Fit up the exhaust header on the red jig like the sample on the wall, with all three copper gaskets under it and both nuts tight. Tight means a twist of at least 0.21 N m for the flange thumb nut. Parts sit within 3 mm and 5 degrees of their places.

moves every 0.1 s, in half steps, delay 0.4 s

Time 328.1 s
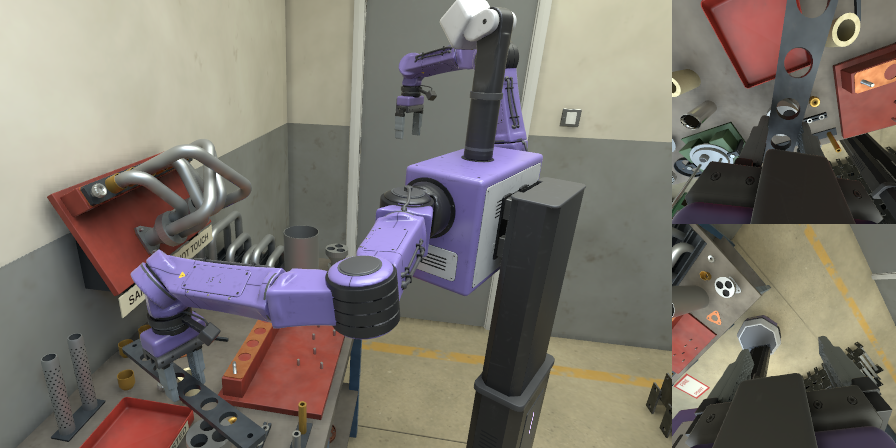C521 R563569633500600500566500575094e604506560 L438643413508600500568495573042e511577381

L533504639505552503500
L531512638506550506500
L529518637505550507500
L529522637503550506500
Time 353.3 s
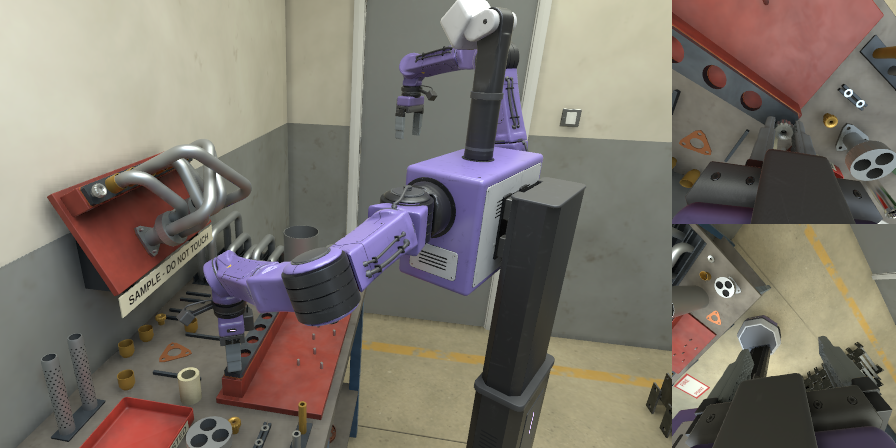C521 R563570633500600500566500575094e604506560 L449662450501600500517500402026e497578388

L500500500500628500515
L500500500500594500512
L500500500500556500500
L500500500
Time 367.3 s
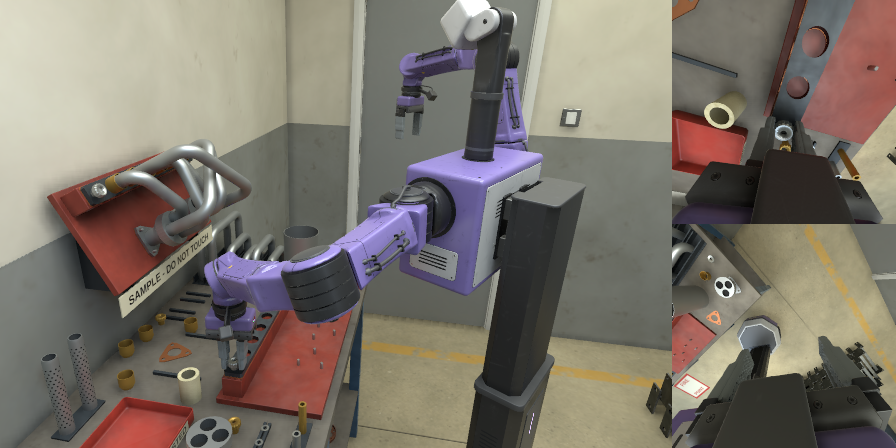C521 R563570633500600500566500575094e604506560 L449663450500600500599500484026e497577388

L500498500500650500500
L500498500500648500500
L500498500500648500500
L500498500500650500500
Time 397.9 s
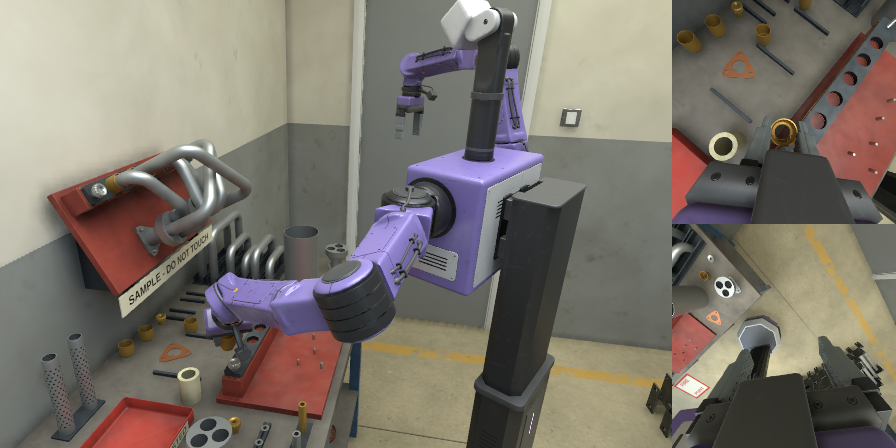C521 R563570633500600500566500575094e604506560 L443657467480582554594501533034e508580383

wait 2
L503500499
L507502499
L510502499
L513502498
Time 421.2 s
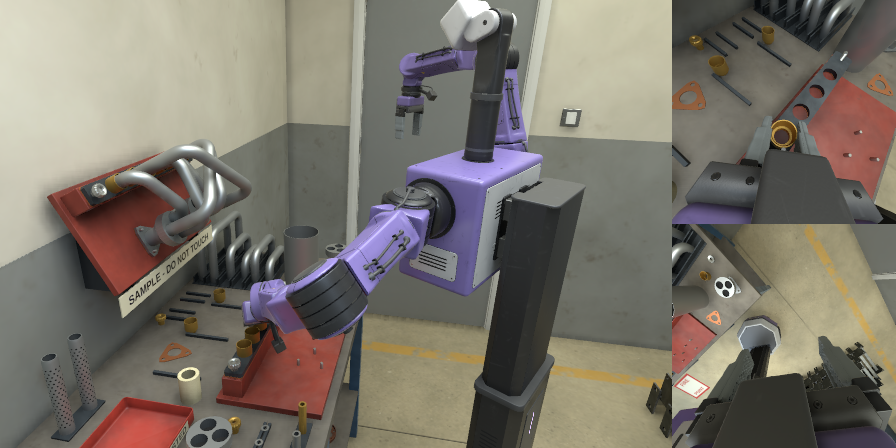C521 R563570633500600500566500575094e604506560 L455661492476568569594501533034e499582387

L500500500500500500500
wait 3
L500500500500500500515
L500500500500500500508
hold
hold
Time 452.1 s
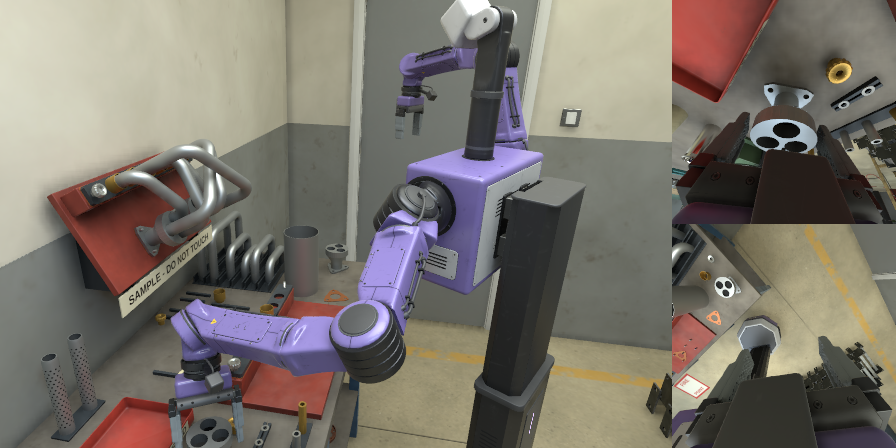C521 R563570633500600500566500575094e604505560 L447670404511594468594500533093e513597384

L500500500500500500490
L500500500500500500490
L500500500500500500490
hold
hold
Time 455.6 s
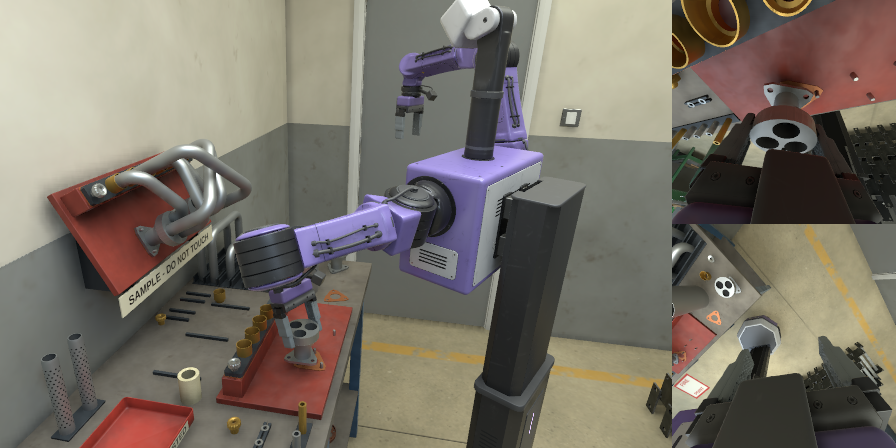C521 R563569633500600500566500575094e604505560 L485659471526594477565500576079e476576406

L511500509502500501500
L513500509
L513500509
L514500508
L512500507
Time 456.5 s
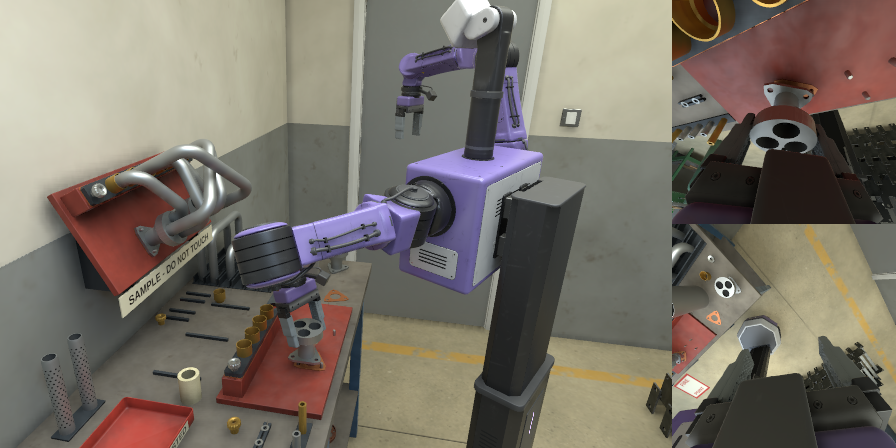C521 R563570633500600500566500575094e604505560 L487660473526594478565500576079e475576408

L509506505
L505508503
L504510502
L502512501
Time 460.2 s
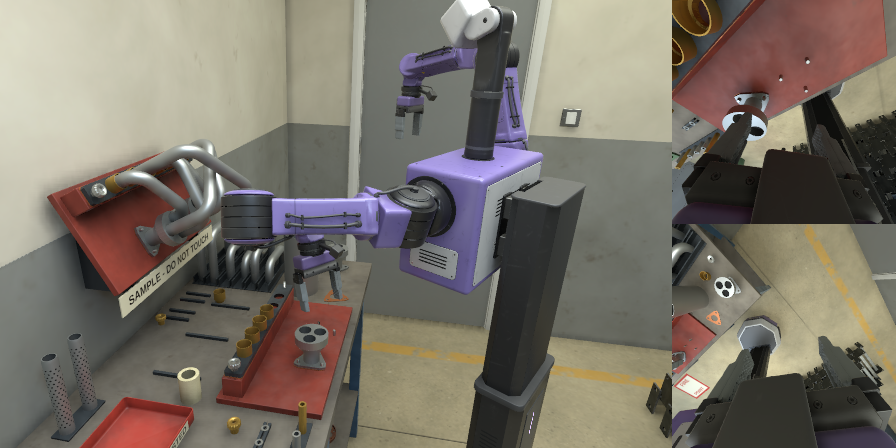C521 R563570633500600500566500575094e604505560 L495651498518597481584495554087e465569430

L525530616517550502500e508530610
L521540615517550502500e514536603
L518548613519552503500e516544596
Re500504500 L514552611519552503500e522550588
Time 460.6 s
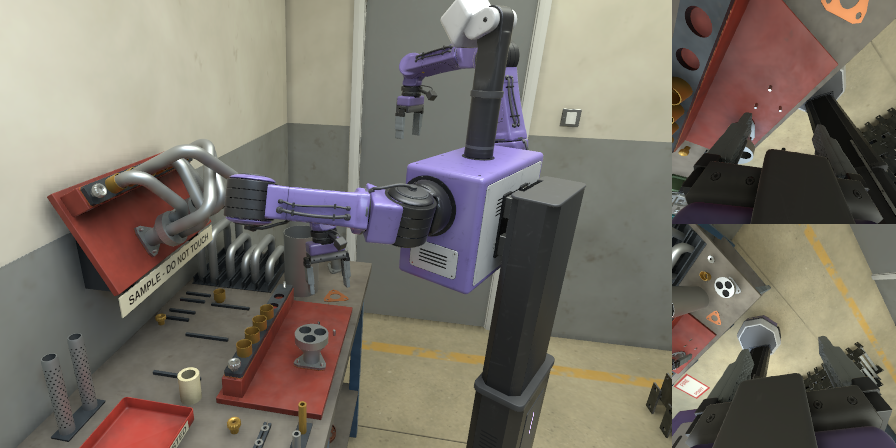C521 R563570633500600500566500575094e604505560 L500651516510598484596494528087e462568450

L512552611518552505500e526552581
L510556611515550506500e532554579
L509558608515548506500e537556578
L507560595511540504500e539556570
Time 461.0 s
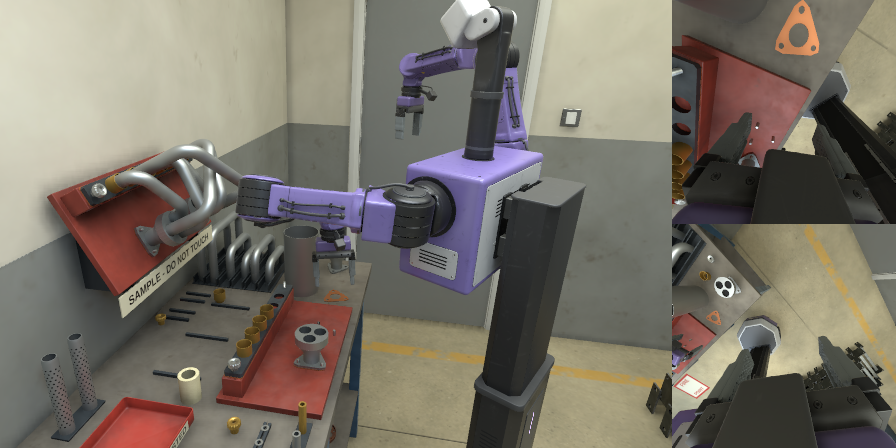C521 R563570633500600500566500575094e604505560 L503657534506599491600494501087e464573467

L506556581509528505500
L502542554507516504500
hold
hold
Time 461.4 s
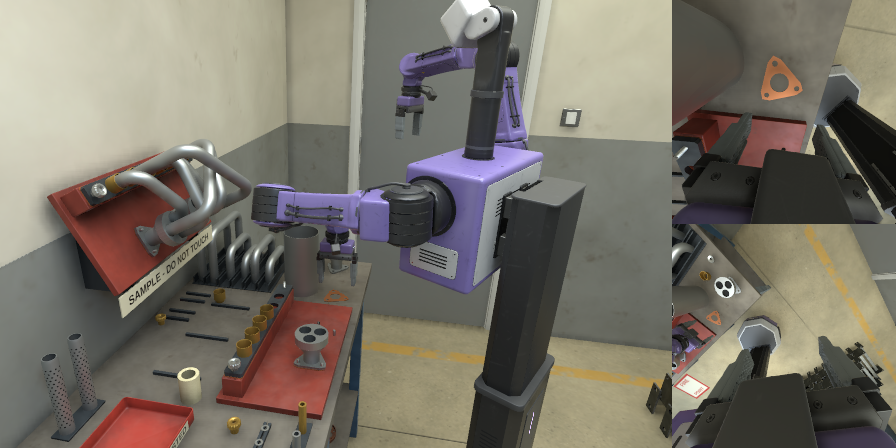C521 R563570633500600500566500575094e604505560 L505665549502600496597497477087e469581480

hold
hold
hold
hold
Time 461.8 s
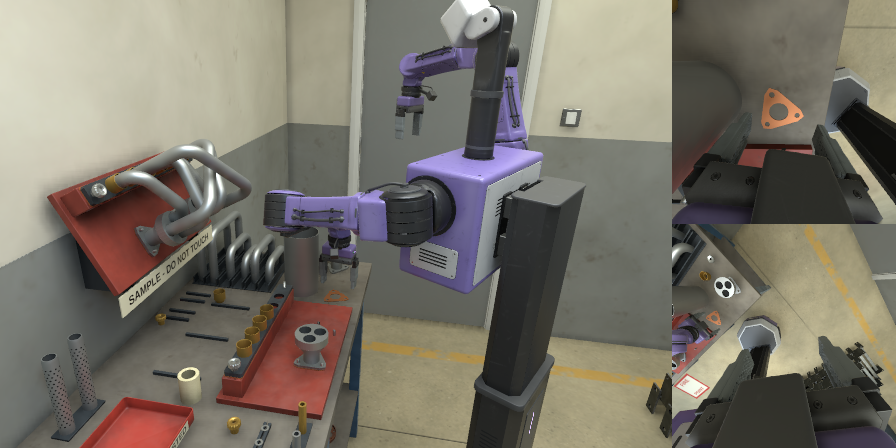C521 R563570633500600500566500575094e604505560 L506672559500600500593500464087e473587488

L500520500
L501540498
L501558498498502499500
L500560500e513538505
L500544500
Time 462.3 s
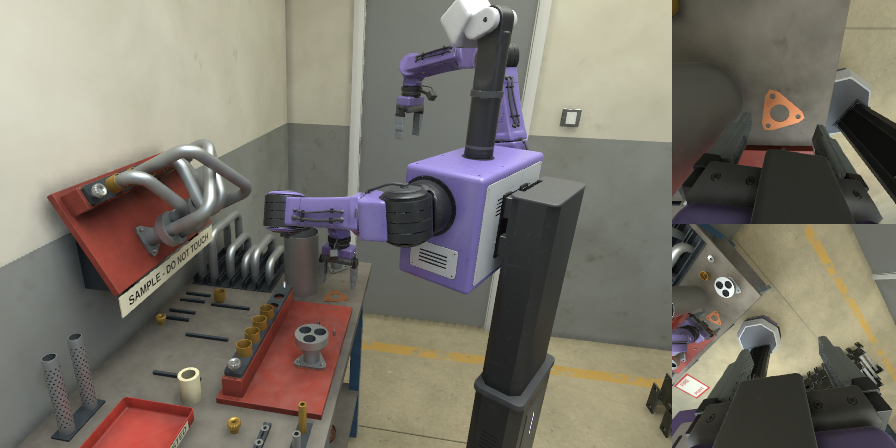C521 R563570633500600500566500575094e604505560 L505672559500600500593501464087e474587488

L499526497
hold
hold
hold
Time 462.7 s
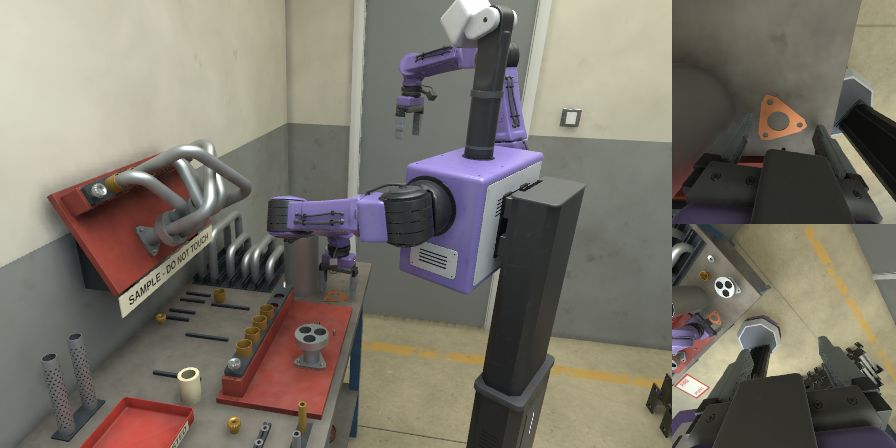C521 R563570633500600500566500575094e604505560 L505681559500600499593500464087e475591489

L500500500
hold
L500502500
L500506500
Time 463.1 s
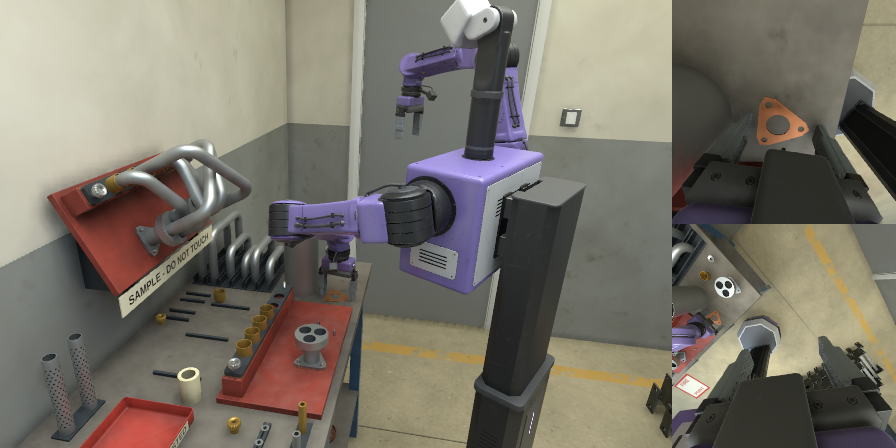C521 R563570633500600500566500575094e604505560 L505683559500600500593500464087e476593489

L500508500
L500510500
L500508500
L500500500
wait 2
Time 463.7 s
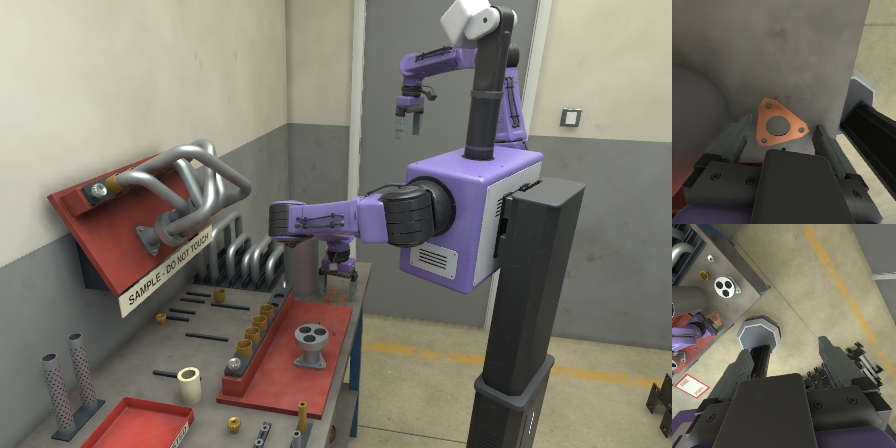C521 R563570633500600500566500575094e604505560 L505683559500600500593500464087e476594489

hold
hold
hold
L500500500500500500460
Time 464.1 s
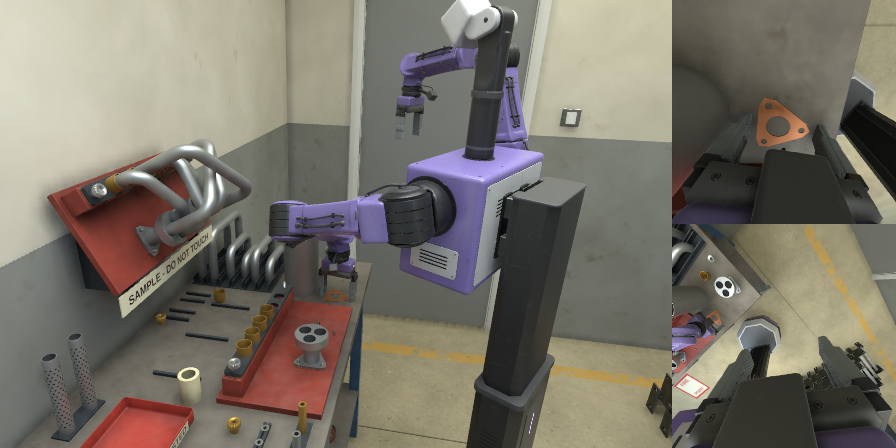C521 R563570633500600500566500575094e604505560 L505683559500600500593500464087e476593489

L500500500500500500460
L502500501500500500460
L500500500500500500490
L500500500501500498490
L500500500500500500490
hold
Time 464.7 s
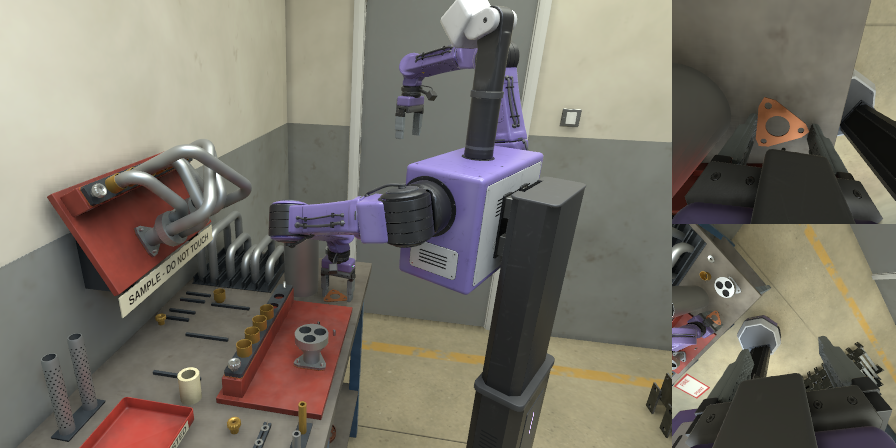C521 R563570633500600500566500575094e604505560 L505683559500600500593500464072e476593489

hold
hold
hold
L500488500
L499474497
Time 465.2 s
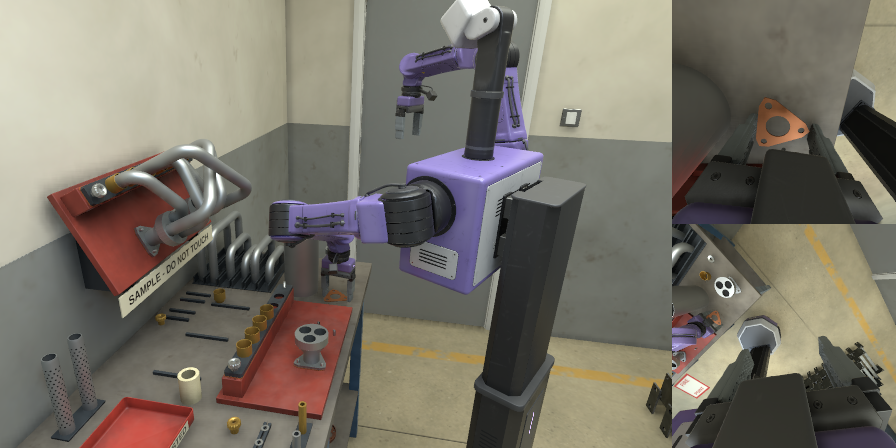C521 R563570633500600500566500575094e604505560 L505683559500600500593500464072e476593489

L499462486
L497454469501498498500
L491446438501494498500e459464441
L487438408501490498500e451458416
L481436385500486500500e448454396
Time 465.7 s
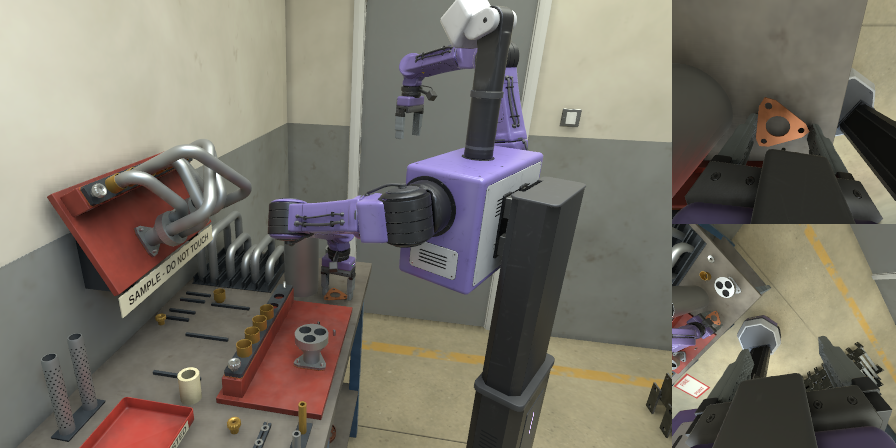C521 R563570633500600500566500575094e604505560 L505681559500600500593500464072e476592489

L479440372500484500500e453454383
L472456364498484499500e460458370
L468474359498484499500e471468363
L462494358496484500500e482486358
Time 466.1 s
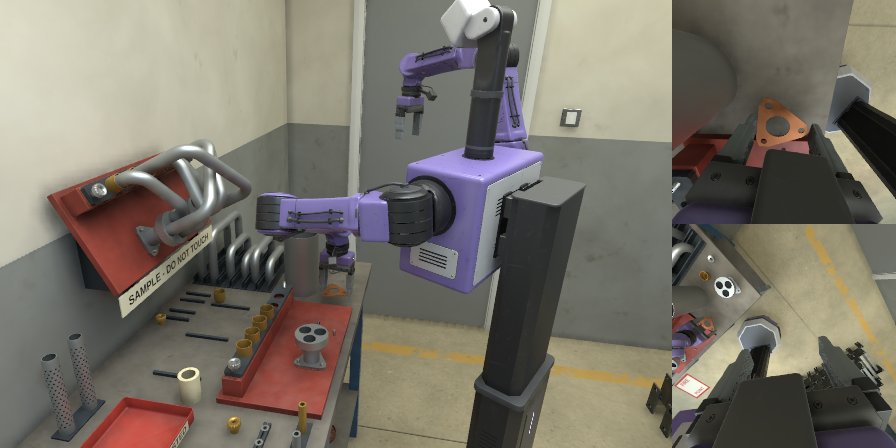C521 R563570633500600500566500575094e604505560 L504674552500600501594500466072e470587481

L462510362496484500500
L467524386
L477534417
L489530450
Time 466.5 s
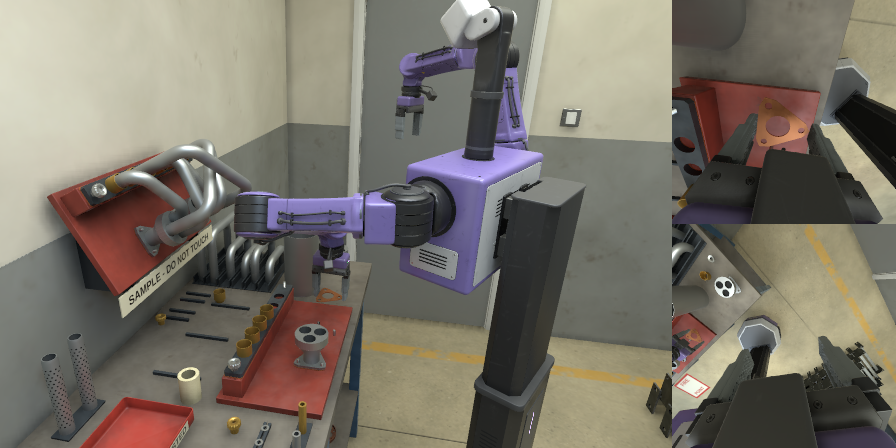C521 R563570633500600500566500575094e604505560 L499666529500600502597500475072e463580462

hold
L498508492500498500500
hold
hold
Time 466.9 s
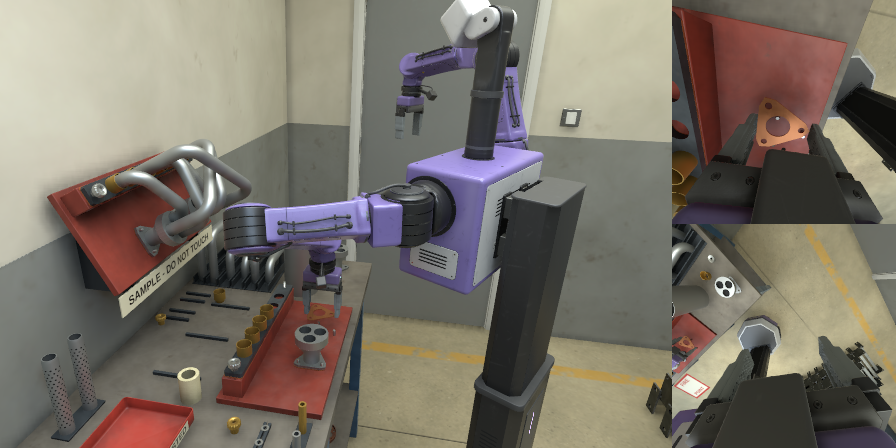C521 R563569633500600500566500575094e604505560 L494670512500600500598500480072e462580443

hold
hold
hold
hold
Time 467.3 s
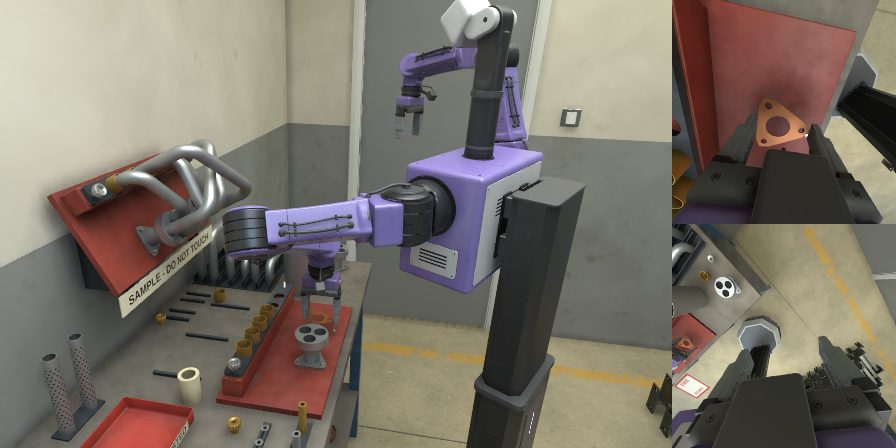C521 R563570633500600500566500575094e604505560 L494671510500600500598500481072e463581440

L502500496
L505504491
L507506488
L507506488
L507506488
L507506488
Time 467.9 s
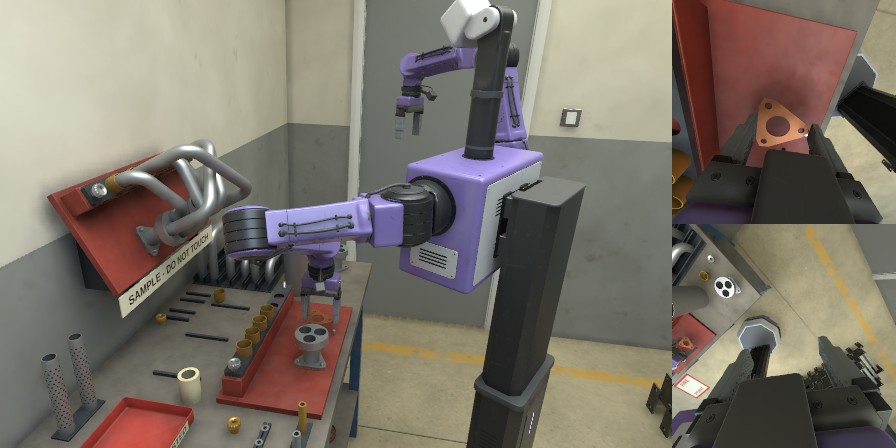C521 R563570633500600500566500575094e604505560 L494671510500600500598500481072e463581440

L507506488499502502500
L507506488
L507506488
L507508488
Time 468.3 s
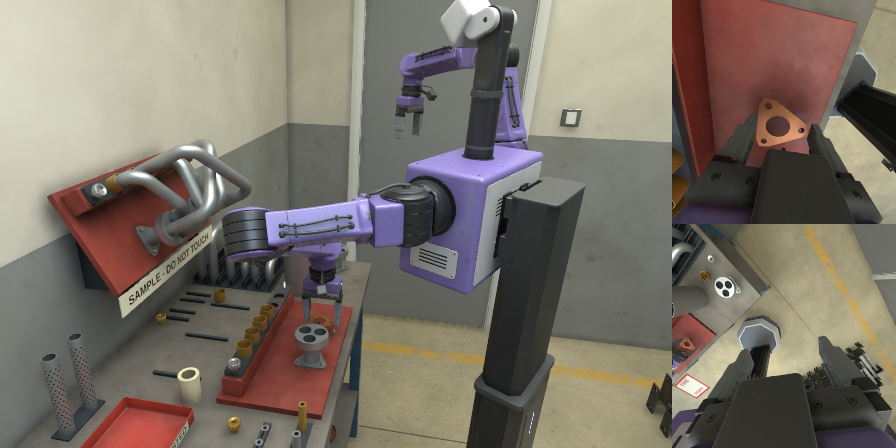C521 R563570633500600500566500575094e604505560 L495672508500600500598500481072e463581439

L506508489
L505510491
L504512493
L502514496
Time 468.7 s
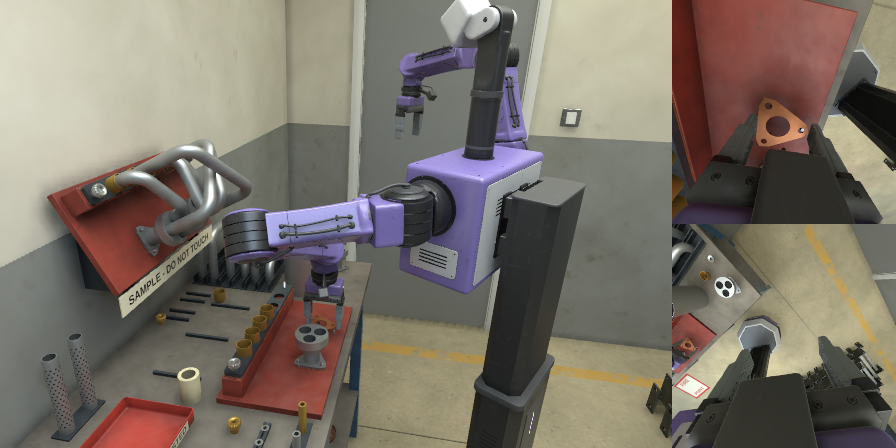C521 R563570633500600500566500575094e604505560 L496673506500600500598500481072e463581438

L501516498
L502516501
L502516501
L500514500
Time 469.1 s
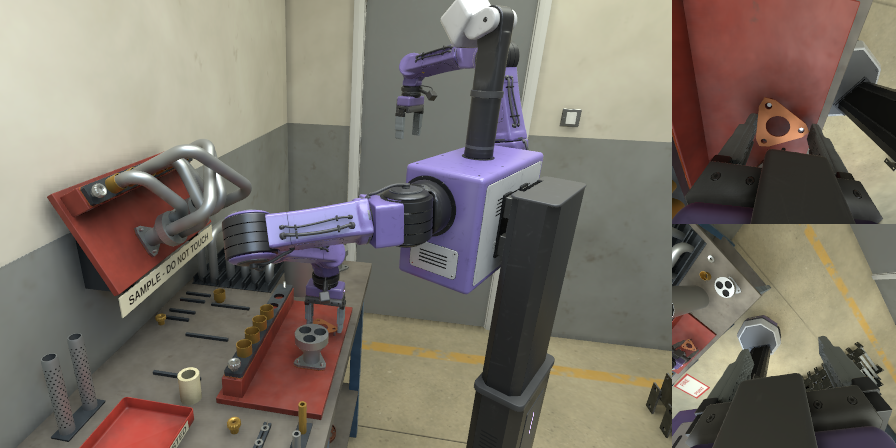C521 R563570633500600500566500575094e604505560 L496675504499600499598500480072e463582438

L500514500
L500514500e502512501
hold
hold
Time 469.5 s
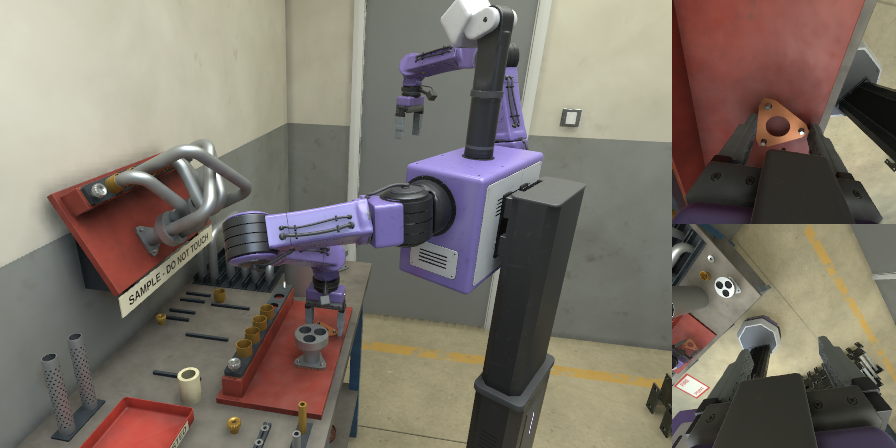C521 R563570633500600500566500575094e604505560 L497678504500600499598500480072e463583439

L500500500
hold
hold
hold
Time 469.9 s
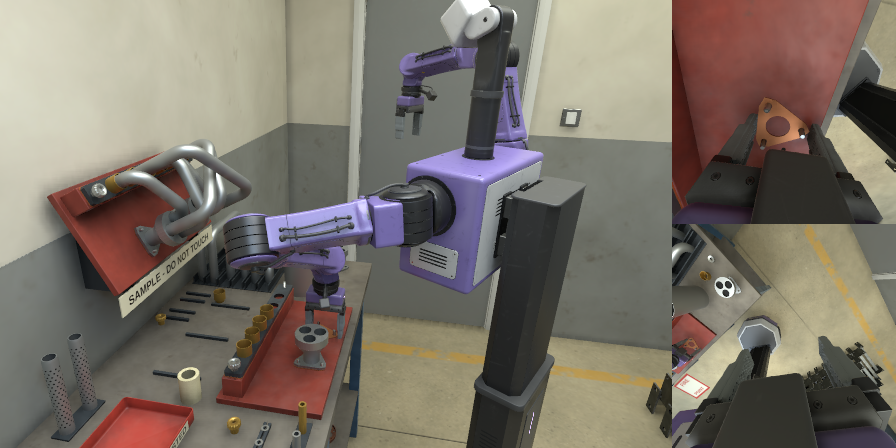C521 R563570633500600500566500575094e604505560 L497679504500600499598500480072e463584439

hold
hold
L500500500500500500514
L500500500500500500509
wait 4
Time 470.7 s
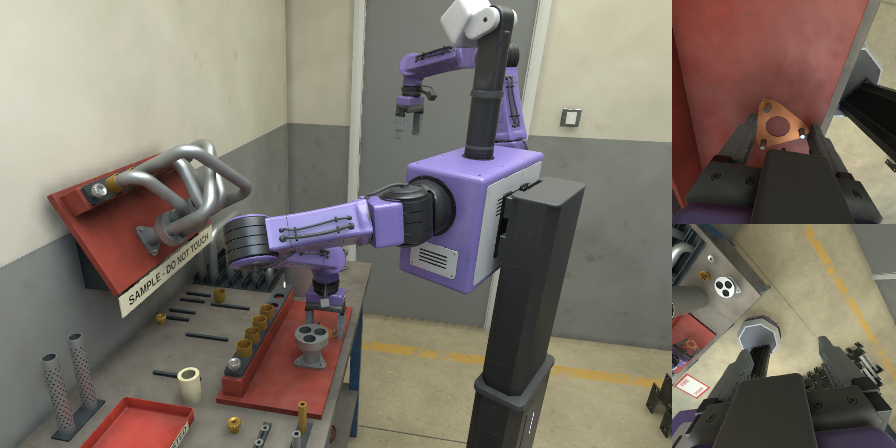C521 R563570633500600500566500575094e604505560 L497679504500600500598500480072e463585439

L500482500
L500462500
L501432507
L503412515
L506394535
L508386552498500499500e492448535
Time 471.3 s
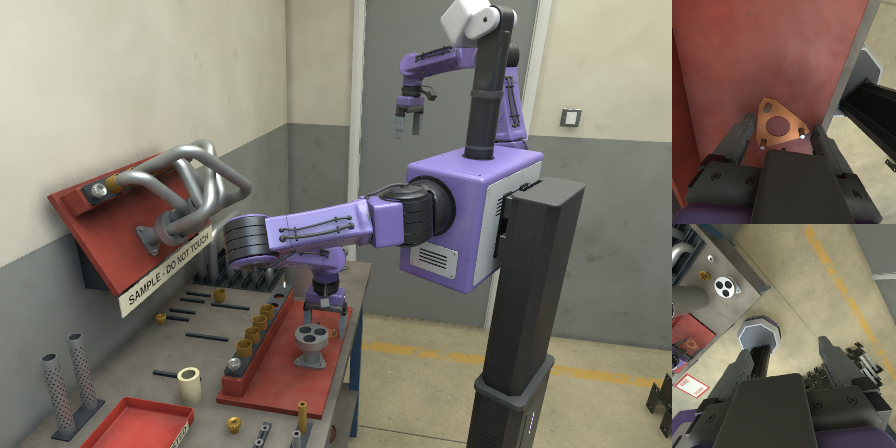C521 R563570633500600500566500575094e604505560 L497679504500600500598500480081e463584439

Re500496500 L509382571e493444553
L510382581e494440565
L511384588e497440571
L512384589
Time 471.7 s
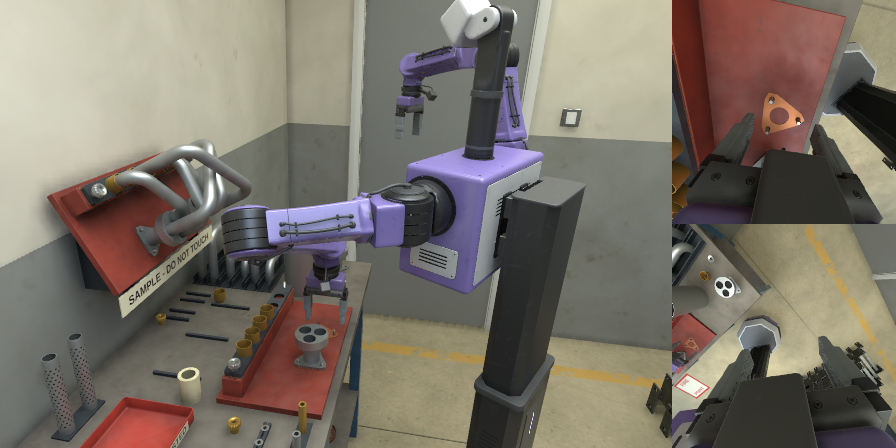C521 R563570633500600500566500575094e604505560 L497669506500600500598500480081e463578438

L512386589
L512388589
L510398581e515446563
L510412569e516460554
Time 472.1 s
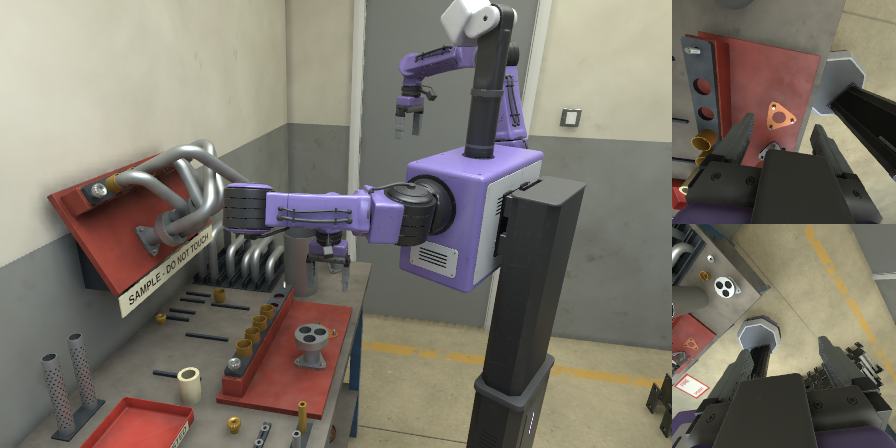C521 R563570633500600500566500575094e604504560 L498648518500600499598500480081e462569447

L506440547e511474534
hold
hold
hold
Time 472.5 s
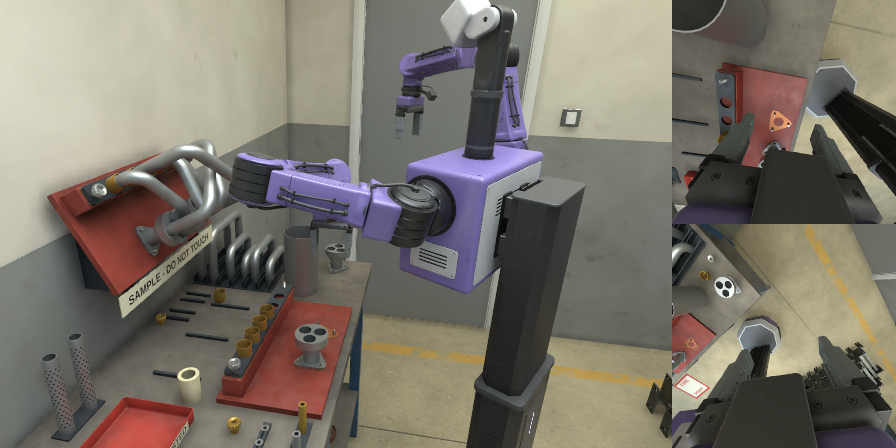C521 R563570633500600500566500575094e604505560 L500633530500600499598500481081e464559459

hold
hold
hold
B500500495
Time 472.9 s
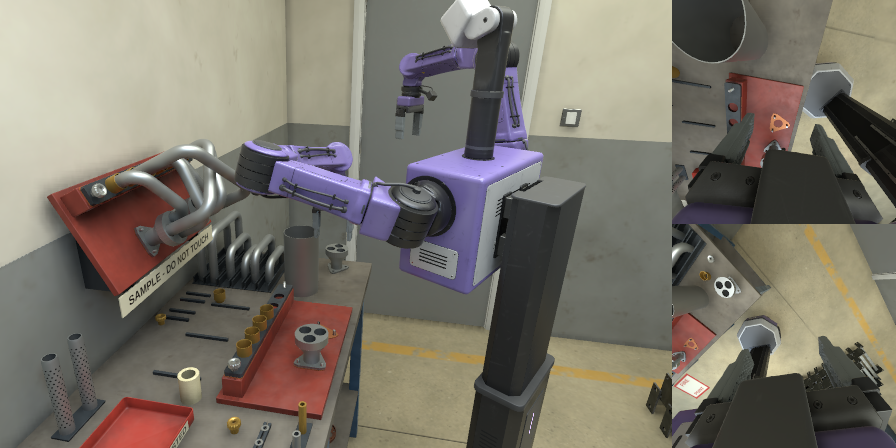C521 R563570633500600500566500575094e604505560 L501624538500600499598500480081e465556463

B500500487
B500500476
R504500502 B500500467
L504500502 B500500458
B500500450
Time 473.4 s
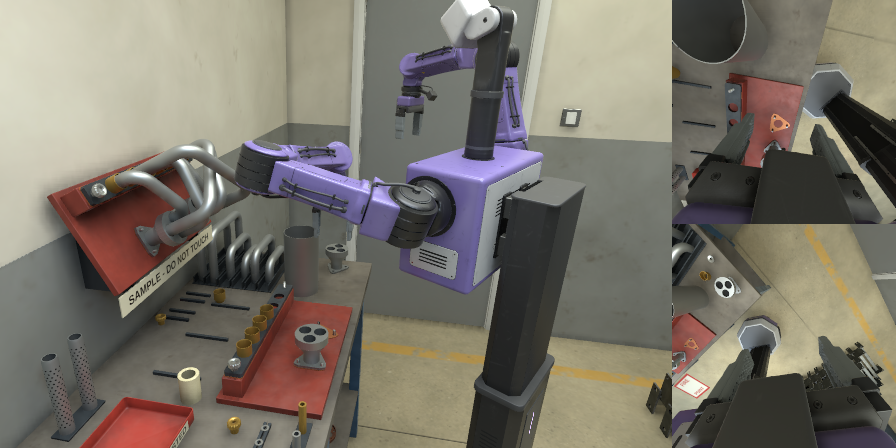C521 R564570633500600500566500575094e604505560 L501624538500600499598500480081e465556464

R504500500 L504498502 B500500442
L502498501 B500500436
B500500430
L502500501 B500500425
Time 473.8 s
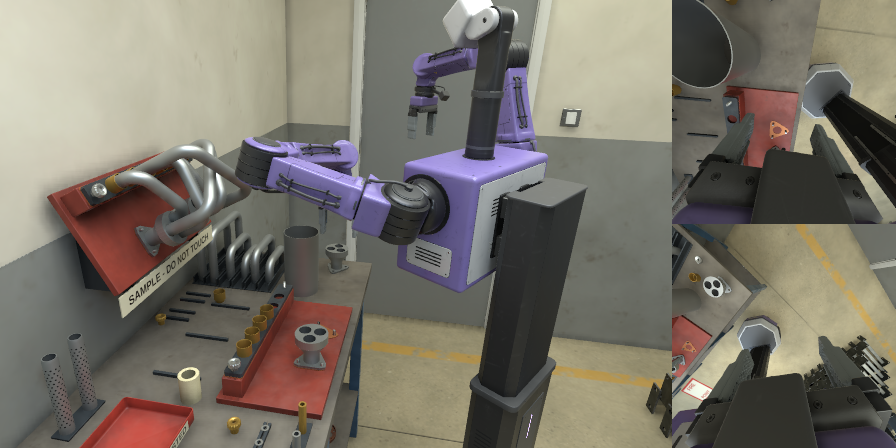C521 R577570635500600500573500569094e611505559 L506624546500600499596500471081e464556475

B500500421
B500500419
B500500417
B500500416
